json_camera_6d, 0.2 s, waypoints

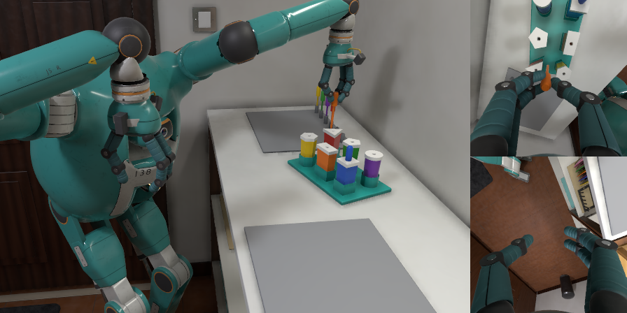R -167 38 754, -1 90 43, 95 14 -27, 48, tips 0 -33 145, 12 32 147, -12 33 146. L 268 -163 1174, -1 90 44, -86 22 -46, 5, tips 0 10 145, 12 -13 146, -12 -10 146. Base. Camera 1434, 1 -90 -44
{"right": {"position": [-0.167, 0.038, 0.754], "rotation": [0.304, -0.410, 0.860, 0.953, 0.140, -0.270], "gripper": 0.048, "thumb": [0.000, -0.033, 0.145], "index": [0.012, 0.032, 0.147], "middle": [-0.012, 0.033, 0.146]}, "left": {"position": [0.268, -0.163, 1.174], "rotation": [0.509, 0.380, -0.772, -0.861, 0.219, -0.460], "gripper": 0.005, "thumb": [0.000, 0.010, 0.145], "index": [0.012, -0.013, 0.146], "middle": [-0.012, -0.010, 0.146]}, "base": [0.000, 0.000, 0.000]}

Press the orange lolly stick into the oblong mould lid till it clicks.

{"right": {"position": [-0.167, 0.038, 0.754], "rotation": [0.304, -0.410, 0.860, 0.953, 0.139, -0.271], "gripper": 0.048, "thumb": [0.000, -0.033, 0.145], "index": [0.012, 0.032, 0.146], "middle": [-0.012, 0.032, 0.146]}, "left": {"position": [0.252, -0.147, 1.125], "rotation": [0.509, 0.379, -0.773, -0.861, 0.215, -0.461], "gripper": 0.000, "thumb": [0.000, 0.000, 0.141], "index": [0.012, -0.004, 0.143], "middle": [-0.012, -0.002, 0.143]}, "base": [0.000, 0.000, 0.000]}
